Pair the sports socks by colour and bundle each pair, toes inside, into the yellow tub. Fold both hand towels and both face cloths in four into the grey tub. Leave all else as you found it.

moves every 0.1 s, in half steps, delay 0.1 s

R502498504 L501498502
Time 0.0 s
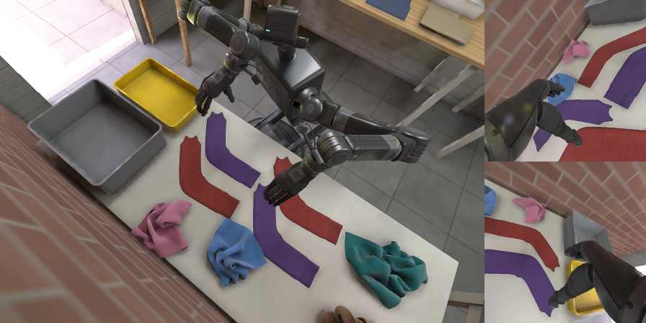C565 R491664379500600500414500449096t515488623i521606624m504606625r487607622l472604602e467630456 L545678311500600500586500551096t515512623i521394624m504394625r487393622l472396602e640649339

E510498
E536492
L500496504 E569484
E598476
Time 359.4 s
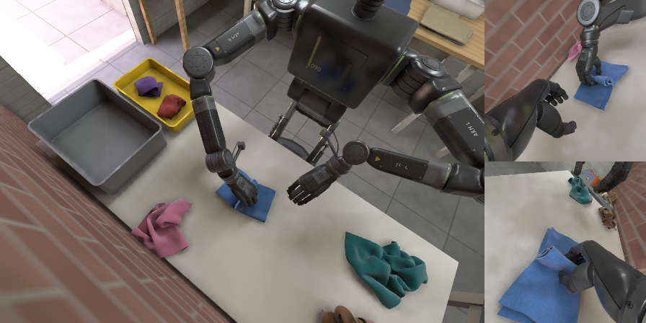C565 R518717316501600499583498444014t517538621i521566624m504569624r487569622l473571609e476636395 L561685311487599493585515550050t515486624i521421625m504421625r487420622l473418610e654611292

Rt499478503i500513501m500510501r500510500l500511500
Rt499480502i500513501m500509501r500508500l500508500
Rt500484501i500510501m500507501l500504500
Rt500489500i500507500
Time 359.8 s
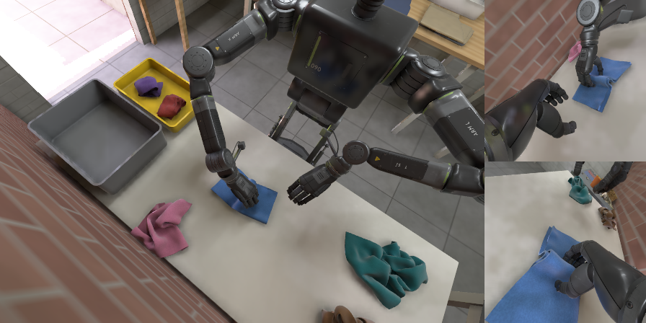C565 R518717316501600499583498444046t515517624i521578625m504579625r487579622l473581609e476636395 L561685311487599493585515550050t515486624i521421625m504421625r487420622l473418610e654611292

Rt500492500
Rt500501500i500498500m500497500r500498500l500498500
Rt500510500i500496500m500498500r500496500l500496500
Rt501524497i500490499m500495499
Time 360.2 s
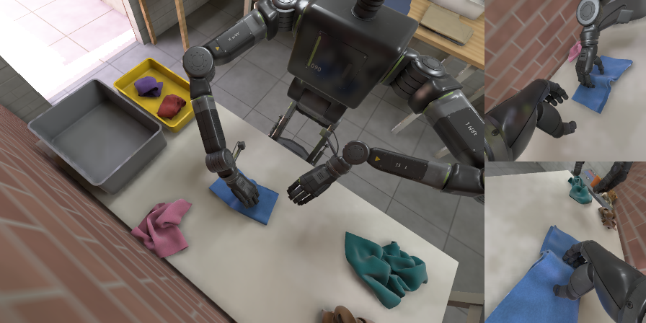C565 R518717316501600499583499444055t515511624i521581625m504580625r487578622l473581609e476636395 L561685311487599493585515550050t515486624i521421625m504421625r487420622l473418610e654611292

Rt503534492i500484497m500492498
Rt503534490i500482497m501489498r500497500l500497500
Rt502518494m501491499r500494500l500494500
Rt500502500i500494499m500494500r500492500l500492500
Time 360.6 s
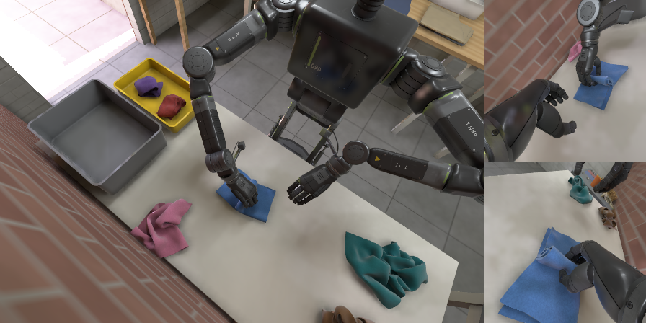C565 R518717316501600499583499444010t517543618i521566623m504571623r487574622l473576609e476636395 L561685311487599493585515550050t515486624i521421625m504421625r487420622l473418610e654611292

Rt499498501i500496500m500497500r500495500
Rt499491504i500501501m500500501r500499500l500499500
Rt498483504i500505501m500503501r500503500l500504500
Rt498482504i500506501m500504501r500504500
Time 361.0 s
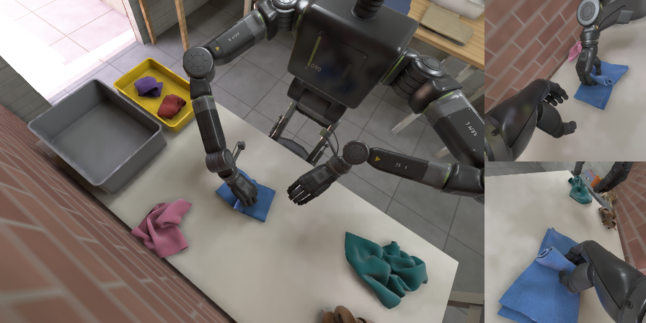C565 R518717316501600499583498444015t516537621i521566624m504568624r487569622l473570609e476636395 L561685311487599493585515550050t515486624i521421625m504421625r487420622l473418610e654611292

Rt499484502i500507501m500504501
Rt499491502i500504501r500499500l500499500
Rt500501501i500501501r500495500l500495500
Rt501511499i500496500m500498500
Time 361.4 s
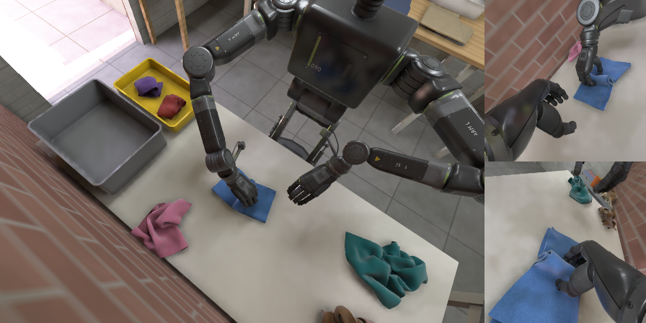C565 R518717316501600499583498444034t515522624i521571625m504572625r487571622l473573609e476636395 L561685311487599493585515550050t515486624i521421625m504421625r487420622l473418610e654611292

Rt502518496i500492498m500496499
Rt502519495i500490498m500495499r500498500l500498500
Rt502517495i500490498m500494499r500497500l500497500
Rt501510497
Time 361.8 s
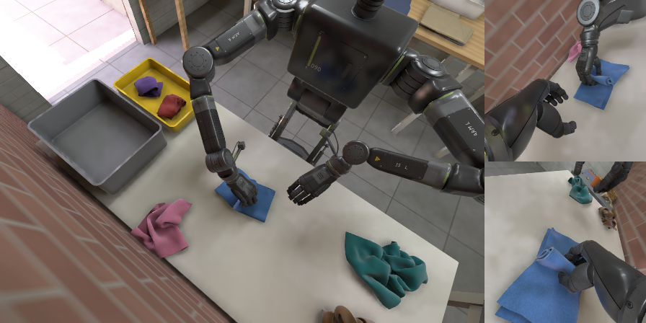C565 R518717316501600499583499444012t516539621i521564624m504568624r487566622l473568609e476636395 L561685311487599493585515550050t515486624i521421625m504421625r487420622l473418610e654611292

Rt502516493i499489497m500494499r500497500l500497500
Rt501515494i499490497r500497500l500497500
Rt502521490i499487495m500493498l500497500
Rr500498500
Rt503522489i500485495m500493498r500498500l500498500
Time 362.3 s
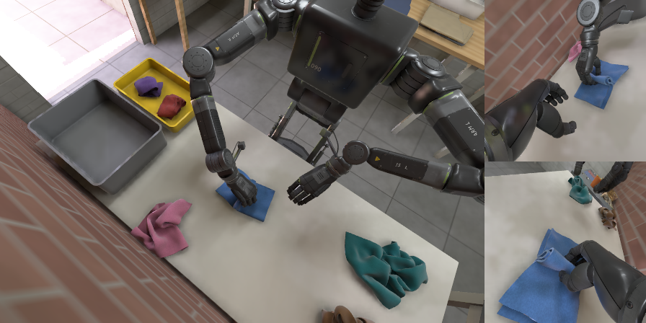C565 R518717316501600499583498444007t516541621i520562624m504564624r487562622l473564609e476636395 L561685311487599493585515550050t515486624i521421625m504421625r487420622l473418610e654611292

Rt503523489
Ri500484495m500493498r500498500
Rt503524489m500492498r500498500l500499500
Rt503524488i499483494l500499500
Rr500498500l500498500
Rt503525487i499482494m501491497r500498500
hold
Rr500498499l500499500
Rt503526487i500482493
Ri500481493r500498500l500499500
hold
Rm500491497
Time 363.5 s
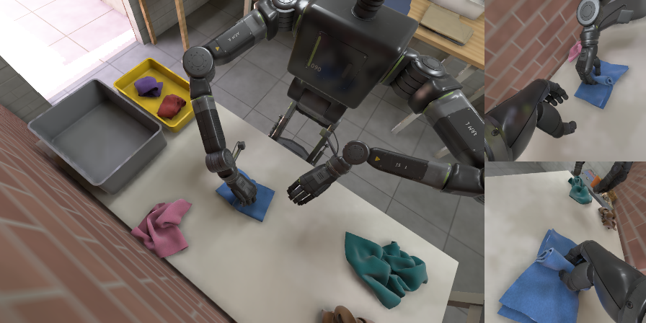C565 R518717316501600499583498444006t516541622i521562625m504562625r487559622l473559609e476636395 L561685311487599493585515550050t515486624i521421625m504421625r487420622l473418610e654611292

hold
Rr500498499
R498496504t503527486l500499500
R498486504
R500476503
R501468502
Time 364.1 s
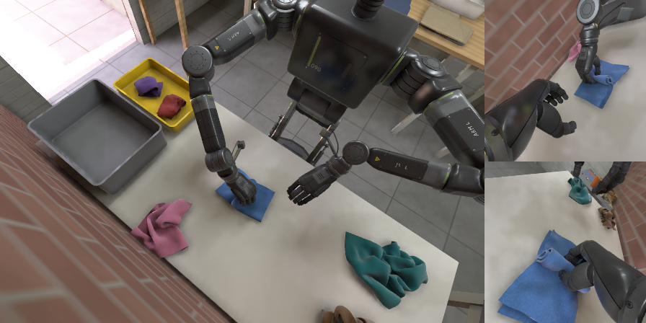C565 R518715316501600499583499444005t516541622i521562625m504561625r487557622l473558609e476635395 L561685311487599493585515550050t515486624i521421625m504421625r487420622l473418610e654611292

R502466503e493474501
R500462503e493472498
R500460503
R498458501
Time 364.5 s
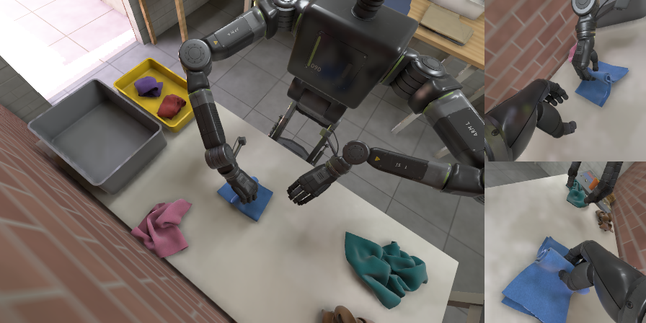C565 R518708316501600499583499444005t516541622i521562625m504561625r487557622l473558609e474630395 L561685311487599493585515550050t515486624i521421625m504421625r487420622l473418610e654611292

R498454501m501491496
R498446501502504499500
R495442504500506497500
R491436505499510498500e487458515
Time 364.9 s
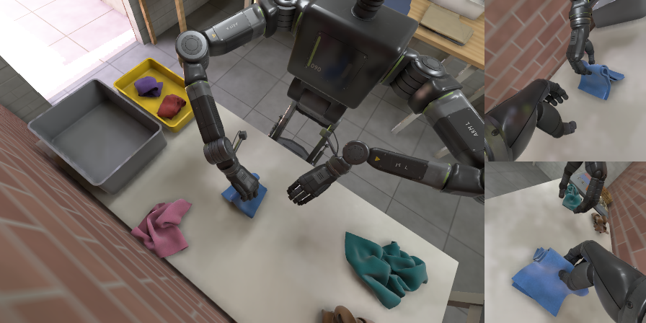C565 R518699316501600499582499443005t517541622i521562625m504561625r487557622l473558609e472625397 L561685311487599493585515550050t515486624i521421625m504421625r487420622l473418610e654611292

R489438506499512498500e486454518
R489442506499514498500e490458513
R488454504499514498500
R487462503499512498500
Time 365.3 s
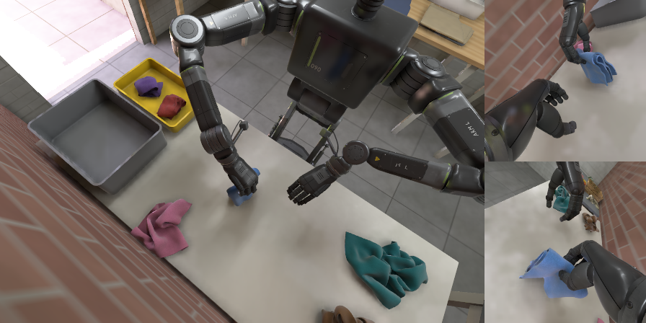C565 R516687317502600498577497436005t516541622i521562625m504561625r487557622l473558609e470616400 L561685311487599493585515550050t515486624i521421625m504421625r487420622l473418610e654611292

R485468507499514498500
R485470507499514498500
R483470508499516498500
R483470508499516498500
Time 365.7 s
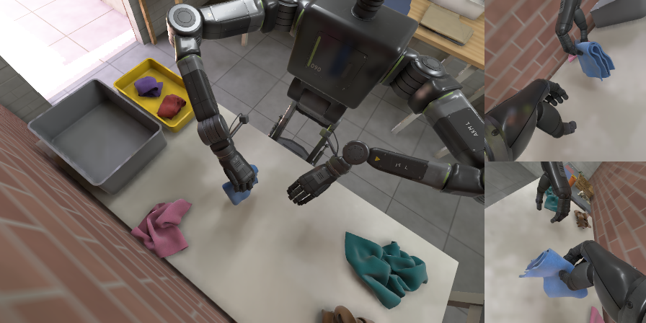C565 R512680318503600497570496428005t516541622i522562625m504561625r487557622l473558609e468612404 L561685311487599493585515550050t515486624i521421625m504421625r487420622l473418610e654611292

R482470509497518500500
R479470509496518498500e494474522
R477470510496518498500e494472525
R477472510498518497500e496472524
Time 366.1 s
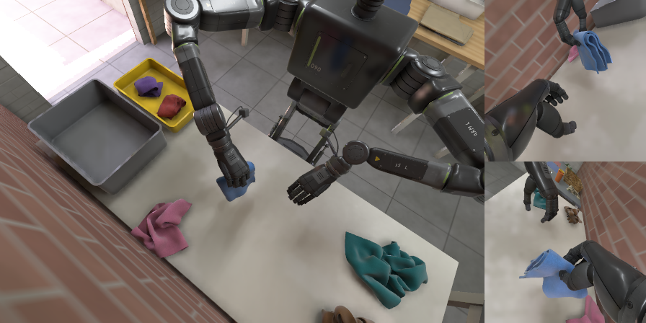C565 R508675319504600495560493420005t515541622i522562625m504561625r487557622l473558609e466606409 L561685311487599493585515550050t515486624i521421625m504421625r487420622l473418610e654611292

R476474511499520498500e495474527
R474474513497520500500e495476529
R473474514496522498500e497476528
R471474512496522498500
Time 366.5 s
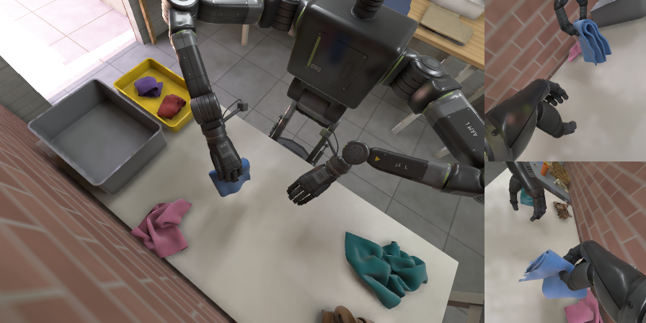C565 R503670321504600492548491413005t515541622i522562625m504562625r487557622l473558609e465601414 L561685311487599493585515550050t515486624i521421625m504421625r487420622l473418610e654611292

R470478513496522498500
R470478513496524498500
R470478513496524498500
R468478515497524500500
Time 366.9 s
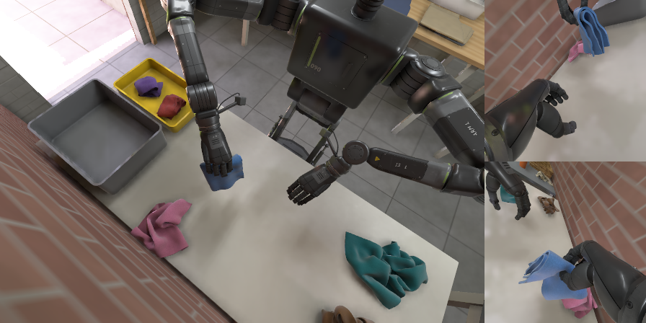C565 R497665323505599488532488406005t514541622i522562625m504562625r487557622l473558609e464596421 L561685311487599493585515550050t515486624i521421625m504421625r487420622l473418610e654611292

R467480516496526501500e497488532
R465480517494528499500e496498537
R462482517494528499500e496500537
R462484517494528499500e499494531
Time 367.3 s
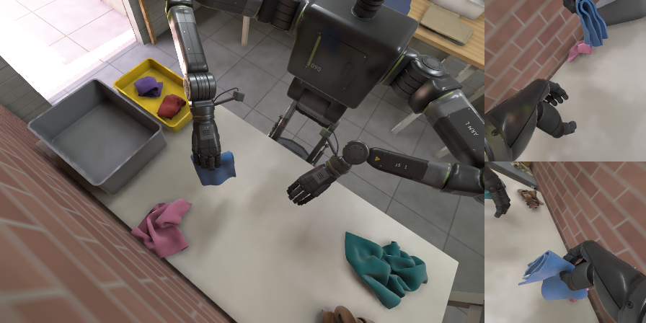C565 R489661325503599484514484402005t514541622i522562625m504562625r487557622l473558609e464593427 L561685311487599493585515550050t515486624i521421625m504421625r487420622l473418610e654611292

R462484517496528501500e497500532
R461484518496530501500e496510531
R458486518494532502500e496512531
R458488518493532501500e497514528
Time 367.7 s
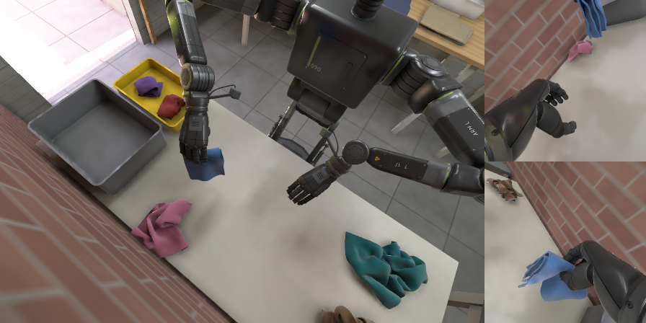C565 R480658328499598481494480402005t513542622i522561625m504562625r487557622l473558609e463594434 L561685311487599493585515550050t515486624i521421625m504421625r487420622l473418610e654611292

R456490519493532501500e497516528
R455490520494532502500e497516525
R455492520494534502500e497516522
R455492520494534502500e500510516
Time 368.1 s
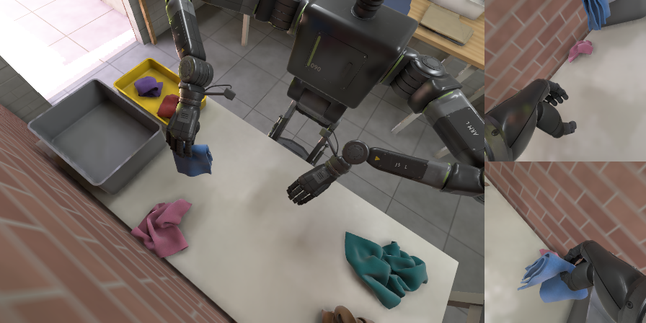C565 R470657332493597477471476407005t513542622i522561625m505562625r487558622l473558609e462597440 L561685311487599492585515550050t515486624i521421625m504421625r487420622l473418610e654611292

R453496521494536505500
R453496521494536505500
R464496516495528504500
R483496508
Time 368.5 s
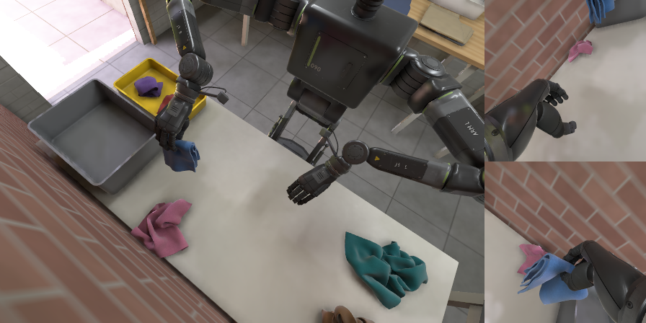C565 R460656336485596475450471419005t512542622i522561625m505562625r487558622l473558609e462600443 L561685311487599493585515550050t515486624i521421625m504421625r487420622l473418610e654611292

hold
hold
hold
hold
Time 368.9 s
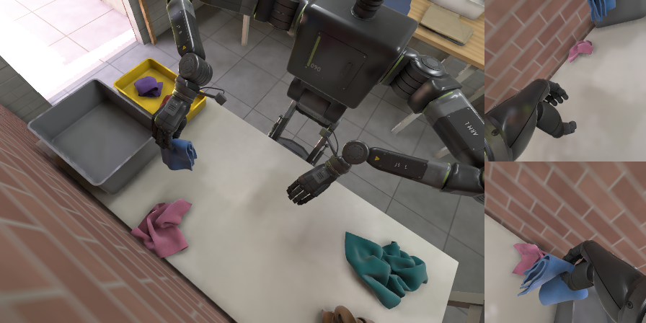C565 R459656336484595475448470420005t512542622i522561625m505562625r487558622l473558609e462600443 L561685311487599492585515550050t515486624i521421625m504421625r487420622l473418610e654611292

hold
R503500500
hold
hold
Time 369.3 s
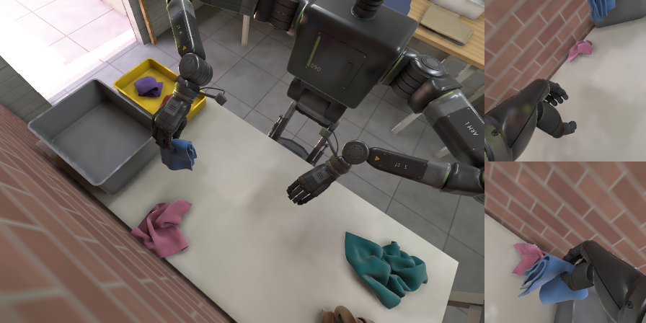C565 R459656336483595475448470420005t512542622i522561625m505562625r487558622l473558609e462600443 L561685311487599492585515550050t515486624i521421625m504421625r487420622l473418610e654611292

R501496502500502500500
hold
hold
hold
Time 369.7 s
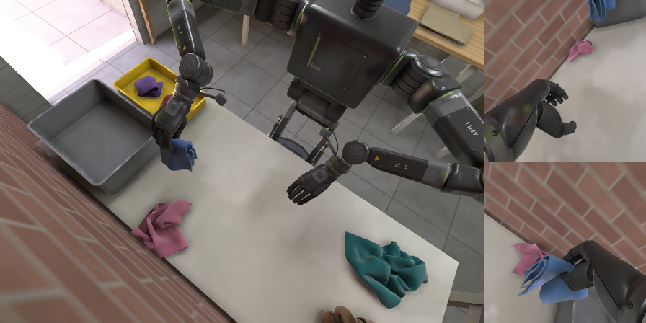C565 R459656336483595475447470420005t512542622i522561625m505562625r487558622l473558609e462600443 L561685311487599492585515550050t515486624i521421625m504421625r487420622l473418610e654611292

hold
hold
hold
hold
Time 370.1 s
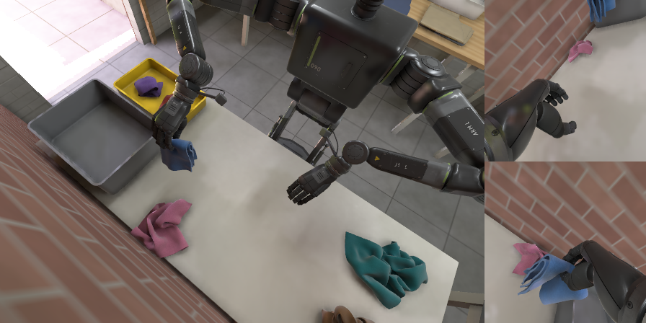C565 R459656336483595475447470420005t512542622i522561625m505562625r487558622l473558609e462600443 L561685311487599492585515550050t515486624i521421625m504421625r487420622l473418610e654611292

hold
hold
hold
hold
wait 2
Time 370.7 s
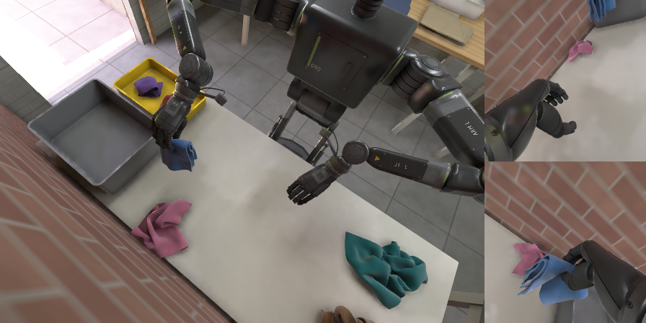C565 R459656336483595475447470420005t512542622i522561625m505562625r487558622l473558609e462600443 L561685311487599492585515550050t515486624i521421625m504421625r487420622l473418610e654611292

B500496500
B500488500
B501478500
R495500507 B501469499
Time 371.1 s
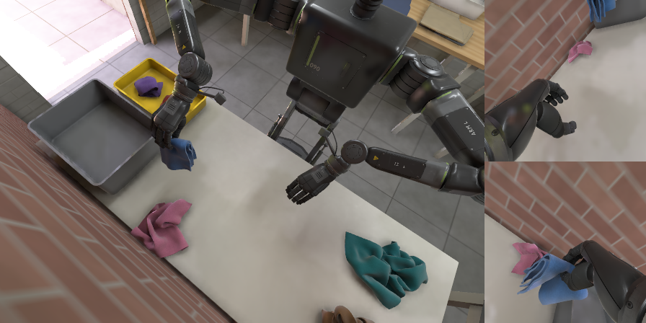C565 R457656337483595476447470420005t512542622i522561625m505562625r487558622l473558609e460600444 L560685312487599493585515550050t515486624i521421625m504421625r487420622l473418610e652611293

B501462499
B501454500
B501449500
B501443500
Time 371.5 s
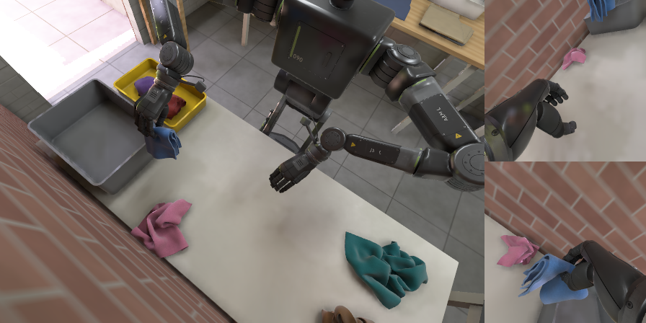C565 R443656347483595475447470421005t512542622i522561625m505562625r487558622l473558609e448600453 L545685323487599493585515550050t515486624i521421625m504421625r487420622l473418610e639611302

B502439499
B502436499
B502435499
B502434500
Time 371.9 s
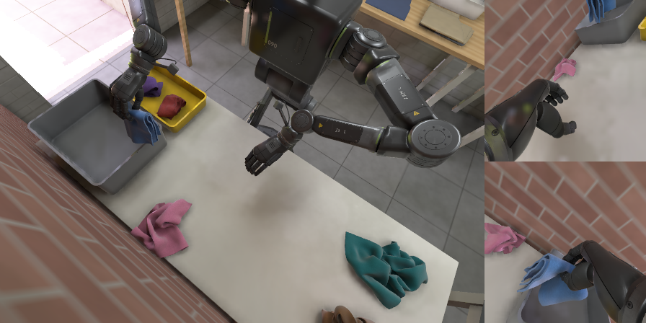C565 R421656363483595476447470421005t512542622i522561625m505562625r487558622l473558609e427600468 L524685338487599493585515550050t515486624i521421625m504421625r487420622l473418610e619611316

B502435500
B501437500
B501440499
R504498502500500500500 B501445499
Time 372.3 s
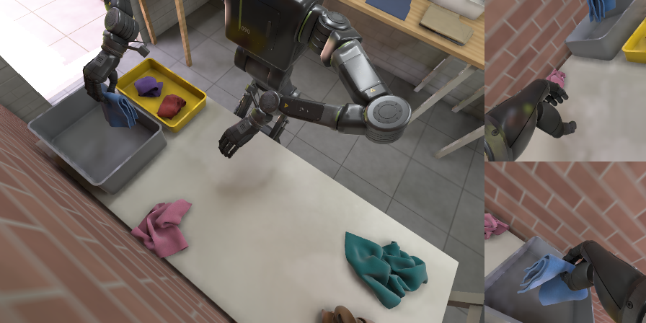C565 R399656378483595475447470421005t512542622i522561625m505562625r487558622l473558609e405600483 L501685353487599492585515550050t515486624i521421625m504421625r487420622l473418610e596611332

B501450499
B501458500
B501465500
B501474500
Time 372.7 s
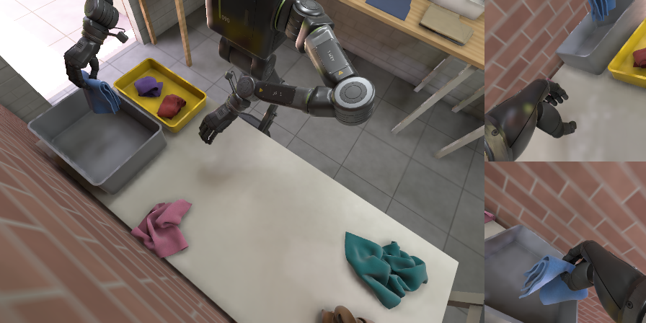C565 R383656391484596475447470421005t512542622i522561625m505562625r487558622l473558609e388600496 L485685365487599492585515550050t515486624i521421625m504421625r487420622l473418610e579611344

B501482500
R504496499 B500492500
hold
hold
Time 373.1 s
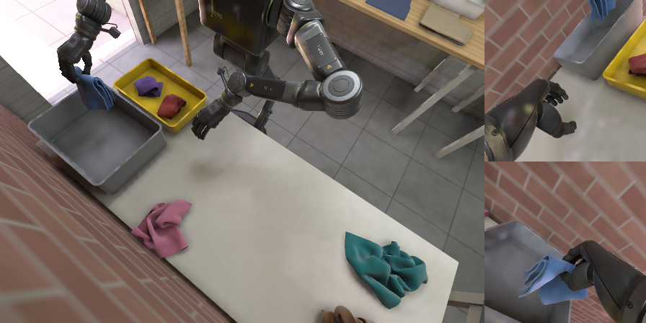C565 R378656394484596475447470421005t512542622i522561625m505562625r487558622l473558609e381600501 L480685369487599492585515550050t515486624i521421625m504421625r487420622l473418610e573611349

hold
hold
hold
hold
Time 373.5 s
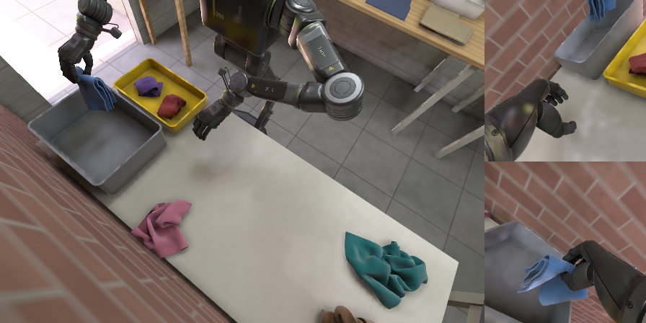C565 R378656394483596475447470421005t512542622i522561625m505562625r487558622l473558609e381600501 L480685368487599493585515550050t515486624i521421625m504421625r487420622l473418610e573611349

hold
hold
hold
hold
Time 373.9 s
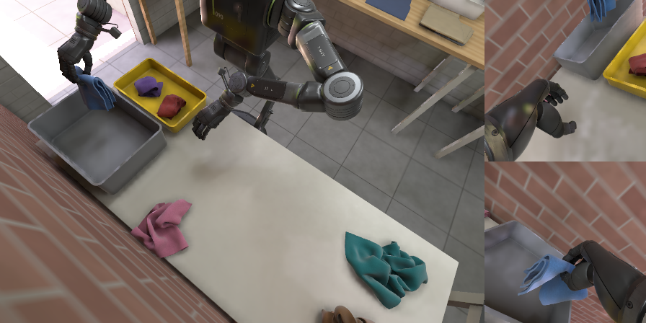C565 R378656394483596475447470421005t512542622i522561625m505562625r487558622l473558609e381600501 L480685369487599493585515550050t515486624i521421625m504421625r487420622l473418610e572611349

hold
hold
hold
hold
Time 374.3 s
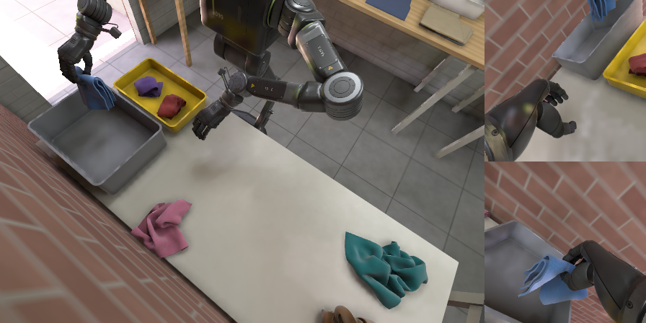C565 R378656394483596475447470421005t512542622i522561625m505562625r487558622l473558609e381600501 L480685369487599493585515550050t515486624i521421625m504421625r487420622l473418610e572611349

hold
hold
hold
hold
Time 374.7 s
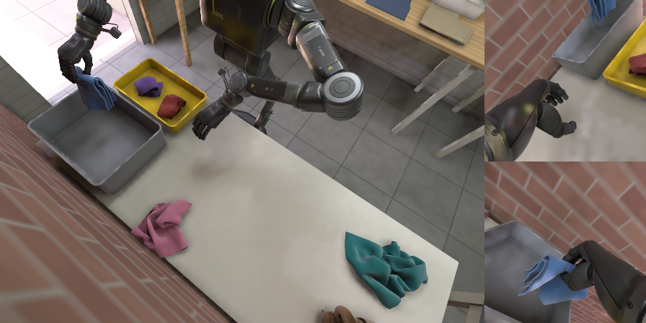C565 R378656394483596475447470421005t512542622i522561625m505562625r487558622l473558609e381600501 L480685369487599493585515550050t515486624i521421625m504421625r487420622l473418610e572611349

hold
hold
hold
R474500483497502502500
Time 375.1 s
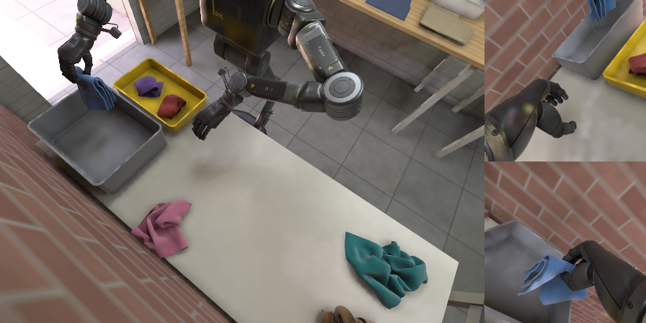C565 R378656394483596475447470421005t512542622i522561625m505562625r487558622l473558609e381600501 L480685369487599493585515550050t515486624i521421625m504421625r487420622l473418610e573611349

R446504464495504504500
R432508457495504504500
R435512457494504505500
R441516458494504505500e499506460
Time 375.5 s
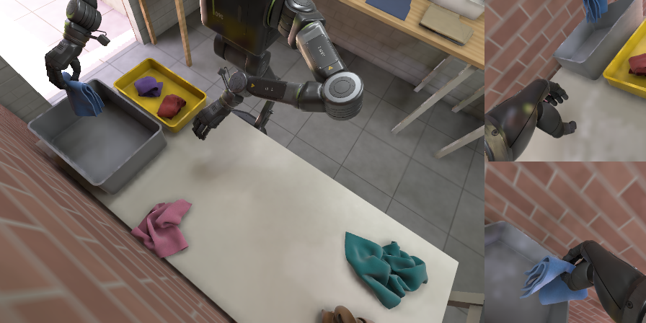C565 R367658387481595473446467423005t512542622i522561625m505563625r487558622l473558609e381602496 L480685369487599493585515550050t515486624i521421625m504421625r487420622l473418610e573611349

R448518460495504504500
R456518461495504504500
R462524461
R465532462497502502500
